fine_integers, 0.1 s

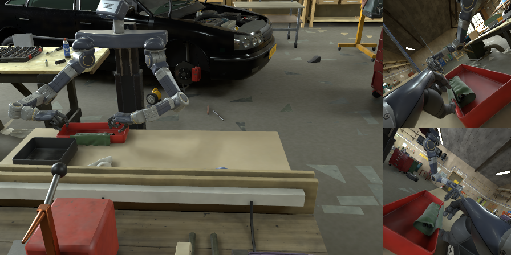R 480 -236 923, -13 54 -83, -8 83 55, 33, tips 15 23 124, 24 71 125, 6 71 125, -10 40 66, -21 39 60. L 468 40 910, -17 -52 -84, 11 83 -54, 34, tips 15 -22 124, 24 -71 125, 6 -71 125, -10 -40 66, -22 -39 59. Base. Camera 2220 527 1744, -90 -5 -43, -5 100 -1
47983,-23566,92266,1697,-29106,-8704,3254,1506,2333,12411,2408,7111,12530,642,7062,12514,-952,3999,6576,-2128,3917,5951,46791,4012,91035,-2267,-28791,8421,3359,1523,-2227,12435,2384,-7081,12531,644,-7092,12522,-976,-4002,6604,-2160,-3917,5924,0,0,0

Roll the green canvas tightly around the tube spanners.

49622,-23902,92278,2595,-28956,-8536,3271,1519,2308,12413,2406,7120,12528,639,7071,12511,-955,3990,6574,-2109,3867,5971,48979,4437,90674,-3162,-28590,8401,3342,1511,-2255,12431,2382,-7086,12528,641,-7098,12519,-976,-4016,6567,-2141,-3916,5921,-13,1,1
